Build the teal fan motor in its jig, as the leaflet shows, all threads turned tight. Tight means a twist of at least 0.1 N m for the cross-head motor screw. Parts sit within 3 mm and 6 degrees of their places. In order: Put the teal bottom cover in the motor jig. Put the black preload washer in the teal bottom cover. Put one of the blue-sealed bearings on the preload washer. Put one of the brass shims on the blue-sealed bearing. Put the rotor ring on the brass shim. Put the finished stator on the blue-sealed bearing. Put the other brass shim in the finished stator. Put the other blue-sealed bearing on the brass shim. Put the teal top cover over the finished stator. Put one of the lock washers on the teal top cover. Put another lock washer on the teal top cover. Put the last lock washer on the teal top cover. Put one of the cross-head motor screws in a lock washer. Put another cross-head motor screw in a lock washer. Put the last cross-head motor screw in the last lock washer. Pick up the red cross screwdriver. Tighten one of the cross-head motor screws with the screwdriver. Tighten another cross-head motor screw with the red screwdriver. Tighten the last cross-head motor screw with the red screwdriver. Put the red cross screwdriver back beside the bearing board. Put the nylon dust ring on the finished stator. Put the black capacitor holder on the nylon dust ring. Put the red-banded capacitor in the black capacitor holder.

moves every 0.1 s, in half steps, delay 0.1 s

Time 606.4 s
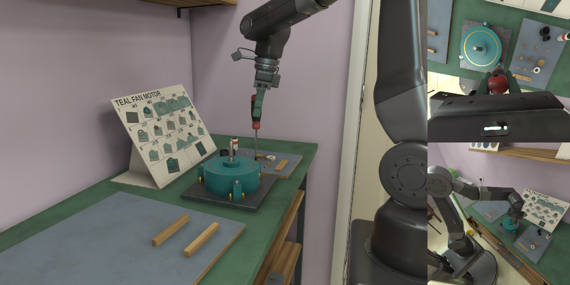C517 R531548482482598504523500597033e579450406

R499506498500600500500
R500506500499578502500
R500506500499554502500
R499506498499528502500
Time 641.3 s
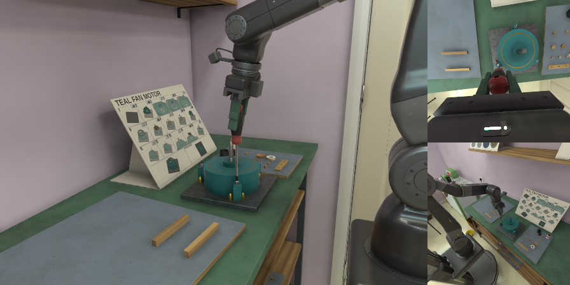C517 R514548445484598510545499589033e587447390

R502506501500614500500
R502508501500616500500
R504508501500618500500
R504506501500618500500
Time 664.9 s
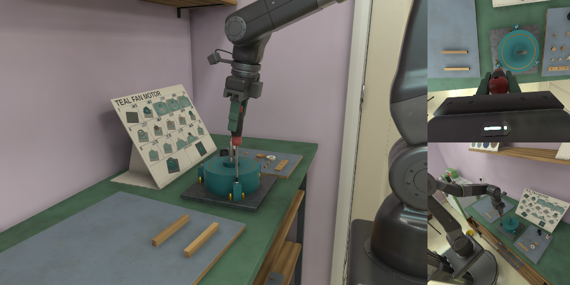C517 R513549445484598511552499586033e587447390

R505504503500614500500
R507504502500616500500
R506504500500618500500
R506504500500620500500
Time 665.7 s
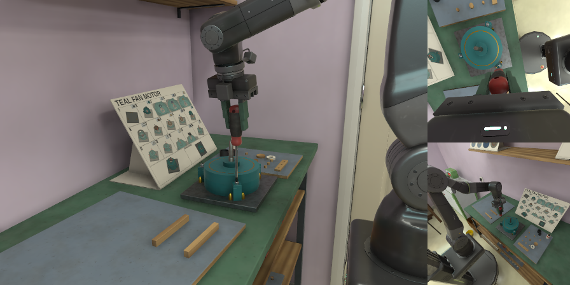C517 R515549446513598513576499435033e577448393

R503504495500618500500
R503504495500618500500
R503504495501598502500
R501504496501570502500
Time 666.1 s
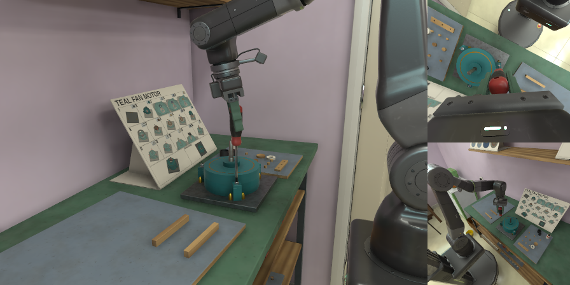C517 R515549445519598499501499400033e571450397

R501504498500540500500
R499504498500516500500
hold
hold
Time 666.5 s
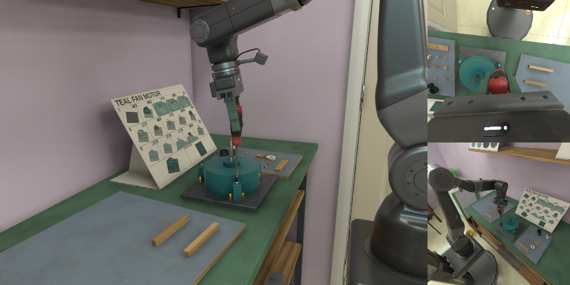C517 R515549444518598495477499403033e571450398

R502496499500492500500
R502488501500482500500
R502488501500468500500
R502494501500454500500
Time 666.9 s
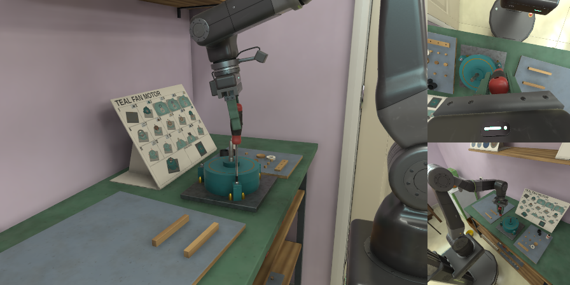C517 R515548445518598496486499401033e571450397

R502498501500430500500
R501498502500406500500
R501498502500396500500
R501498502500394500500
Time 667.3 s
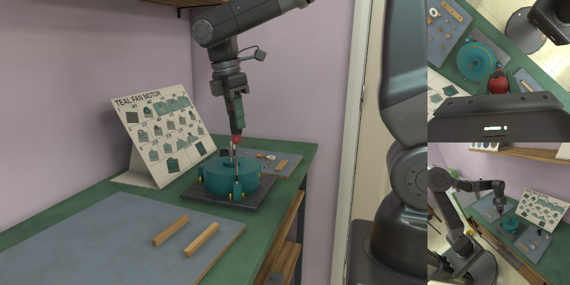C517 R515547445518598505534499406033e573449395

R499500502500394500500
R499500502500394500500
R498500501500392500500
R498498501500392500500
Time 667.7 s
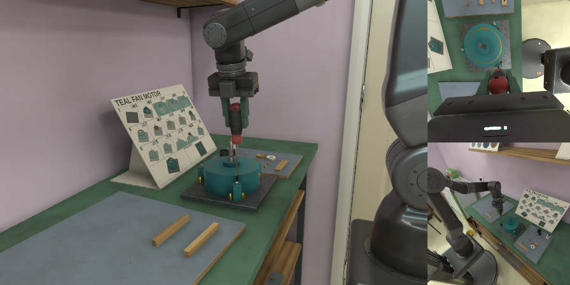C517 R515548446507598517594499467033e579448392

R496498501500394500500
R496498499500394500500
R498500499500392500500
R499500498500392500500
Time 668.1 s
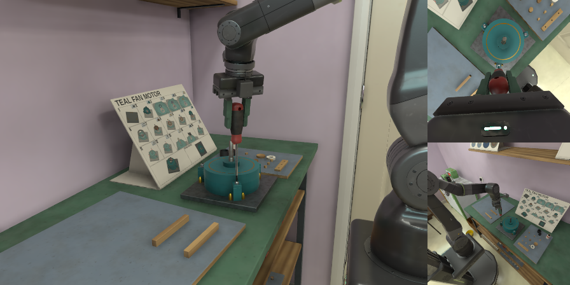C517 R514547446493598517589499545033e585447390

R497500497500394500500
R497498497500398500500
R499498496502418499500
R499500498502444499500
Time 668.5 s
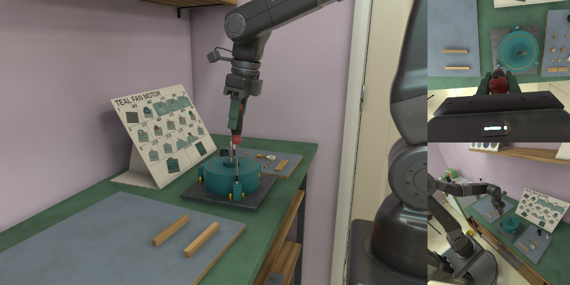C517 R513547445482598507533499594033e587447390

R499500498499472498500
R500502500
R502506499
R502510499500504500500
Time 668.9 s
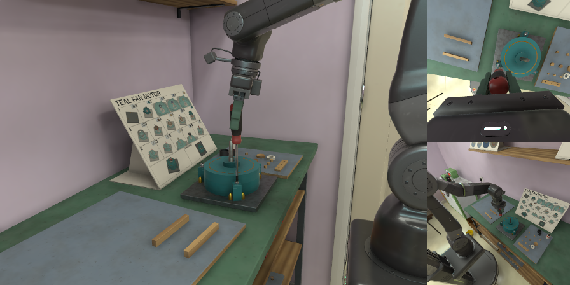C517 R513548445482598504516499599033e586447391

R502508499500522500500
R502504501502546499500
R502504501502574499500
R503504503499598498500
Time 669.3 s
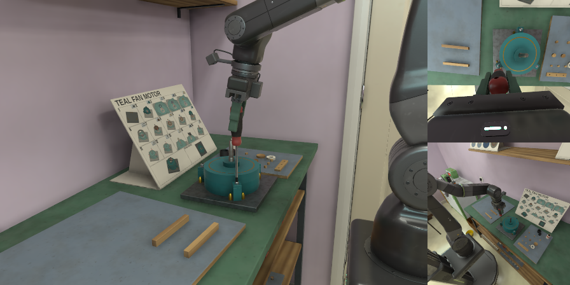C517 R513549445482598507532499595033e587447390

R505504503499610498500
R507504502500616500500
R506504500500616500500
R506504500500614500500
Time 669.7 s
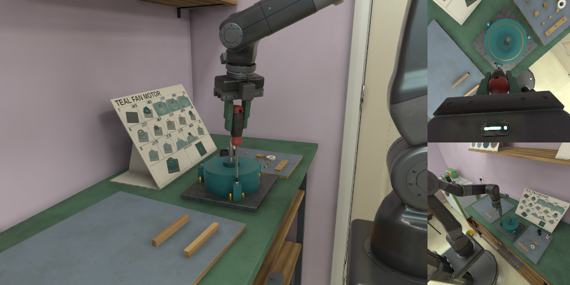C517 R514549446494598518594499535033e585447390

R506504500500594500500
R504504499500568500500
R504504499500538500500
R502504499500516500500
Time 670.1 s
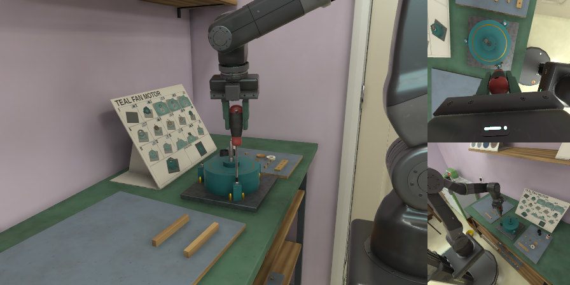C517 R514549446506598518597499477033e580448392

hold
hold
R500504500500494500500
R500500500500486500500
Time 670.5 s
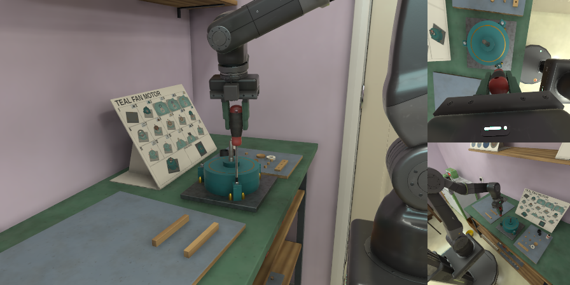C517 R514549446506598518597499475033e580448392

R500488500500488500500
R502474499500492500500
R502460499500478500500
R498456501500456500500
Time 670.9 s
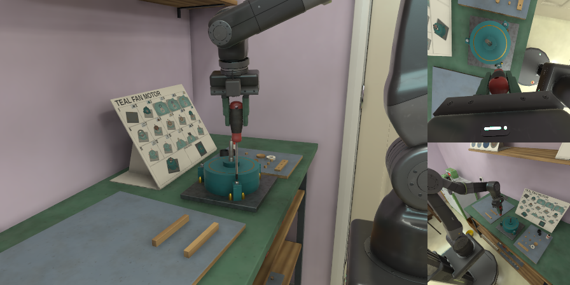C517 R514545446504598518599499484033e581448391

R497466503500428500500
R493484504500404500500
R485492513500390500500
R478494524500388500500
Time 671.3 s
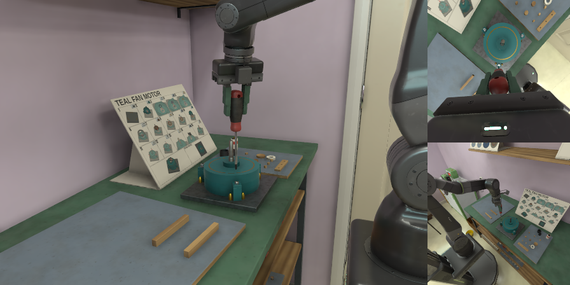C517 R513540447495598518595499532033e587447389

R472496532502390499500
R467496537502392499500
R463498545502390499500
R461500550500388500500
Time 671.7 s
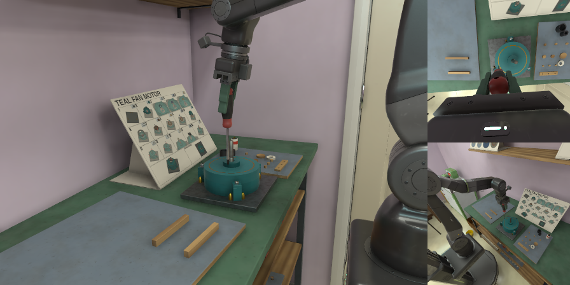C517 R507539454483598507532499595033e583447392

R461500552500388500500
R461500552502386499500
R463502549502386499500
R464504547500388500500
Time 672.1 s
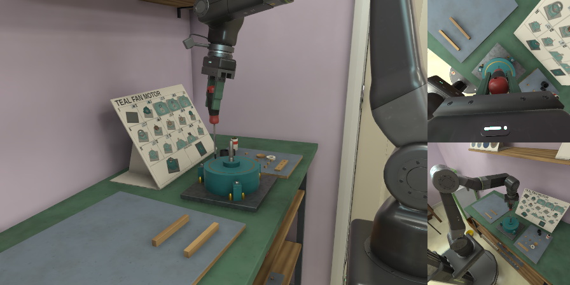C517 R499539464483598494460499591033e570451404

R469506543500388500500
R476506539501386502500
R484508528501388502500
R491508519500392500500
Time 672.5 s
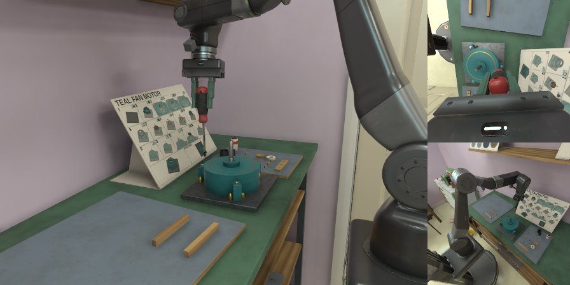C517 R492540474493598483405499531033e556459417

R497512509502412499500
R501514502501440502500
R503510497500468500500
hold
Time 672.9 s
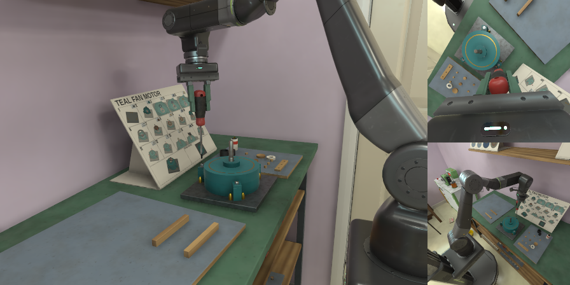C517 R491544477505598482407498464033e549463421

hold
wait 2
R501510498
R501520498501498502500
R501522498
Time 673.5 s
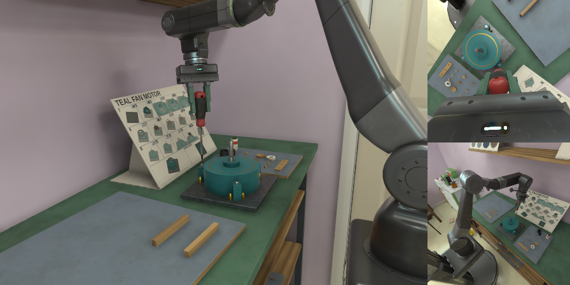C517 R491544477506598483407499463033e548464421

R502514499500504500500
R499508498500524500500
R499506498500546500500
R498506499500576500500
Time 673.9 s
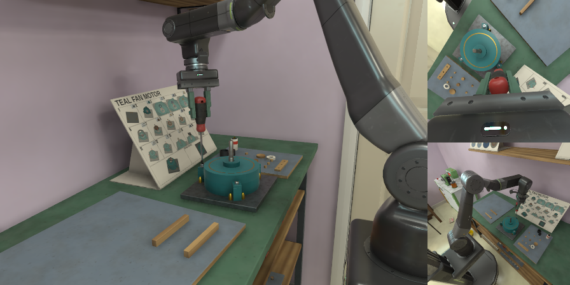C517 R491548477505598482405499469033e548464421

R496506499500602500500
R496506499500612500500
R496506501501614502500
R497506503501616502500
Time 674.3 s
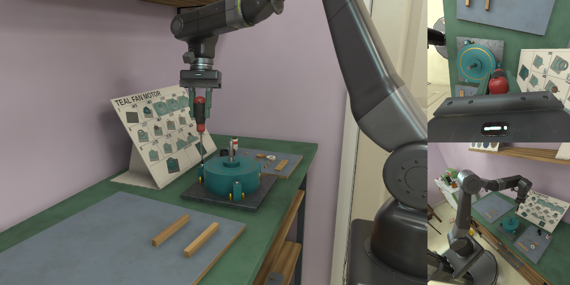C517 R490548477492598483406499535033e552461420

R497506503500616500500
R497506503500616500500
R499506504500616500500
R501506504500616500500
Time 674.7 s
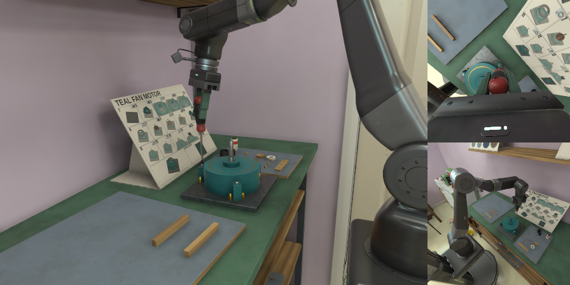C517 R489548478482598495465498594033e557458415

R501506504500614500500
R503506503500614500500
R503506503500616500500
R505506503500616500500
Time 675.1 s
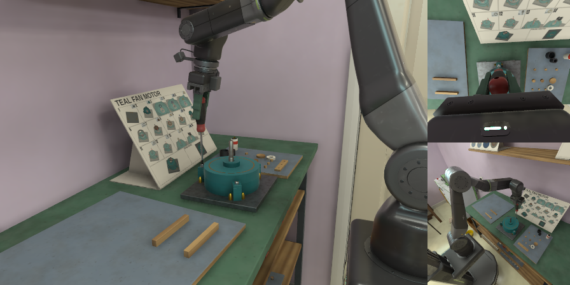C517 R489548479484598510547498588033e559456411

R507506502498614501500
R506506500498614501500
R506506498500616500500
R505506496500616500500
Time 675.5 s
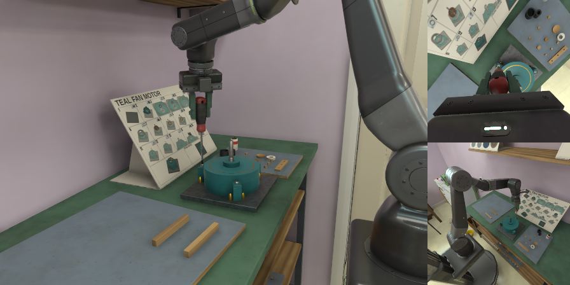C517 R490548479495598518594499533033e555457410

R507506496501616502500
R505506496501616502500
R505506494500616500500
R505506494500616500500
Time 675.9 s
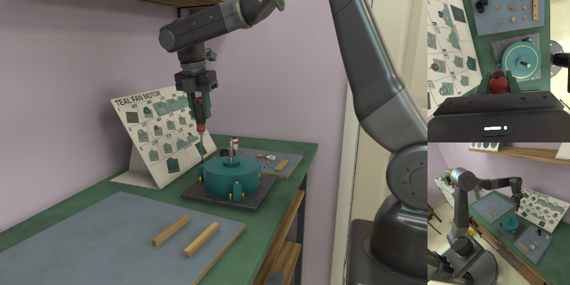C517 R491548479512598515581499442033e550460413

R505506494501614502500
R502506493501614502500
R500506494500610500500
R500506494500588500500
